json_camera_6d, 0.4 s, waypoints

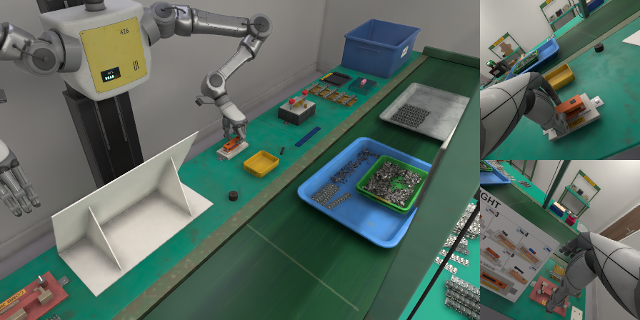R -475 65 722, 0 78 63, 76 41 -51, 104, tips 9 -10 133, 25 112 135, 7 113 135, -11 113 131. L -23 -70 1295, 0 83 55, -78 -34 52, 8, tips 17 -33 122, 18 -68 124, 7 -48 74, -11 -45 65. Base. Camera 1552, 0 -78 -62
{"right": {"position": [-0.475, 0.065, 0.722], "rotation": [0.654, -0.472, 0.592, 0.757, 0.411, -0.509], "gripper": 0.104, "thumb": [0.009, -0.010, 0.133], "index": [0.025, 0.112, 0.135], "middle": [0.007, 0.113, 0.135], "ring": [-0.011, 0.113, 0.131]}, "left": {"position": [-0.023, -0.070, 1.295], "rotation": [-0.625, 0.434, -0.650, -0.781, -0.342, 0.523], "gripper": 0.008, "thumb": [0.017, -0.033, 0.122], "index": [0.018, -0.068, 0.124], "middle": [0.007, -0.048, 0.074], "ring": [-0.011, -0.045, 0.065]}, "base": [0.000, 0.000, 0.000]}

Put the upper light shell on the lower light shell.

{"right": {"position": [-0.474, 0.065, 0.722], "rotation": [0.654, -0.471, 0.592, 0.757, 0.410, -0.509], "gripper": 0.104, "thumb": [0.009, -0.010, 0.133], "index": [0.025, 0.112, 0.135], "middle": [0.007, 0.113, 0.135], "ring": [-0.011, 0.113, 0.131]}, "left": {"position": [-0.023, -0.068, 1.296], "rotation": [-0.625, 0.432, -0.650, -0.781, -0.342, 0.523], "gripper": 0.000, "thumb": [0.016, -0.037, 0.121], "index": [0.018, -0.064, 0.123], "middle": [0.007, -0.047, 0.074], "ring": [-0.011, -0.045, 0.066]}, "base": [0.000, 0.000, 0.000]}
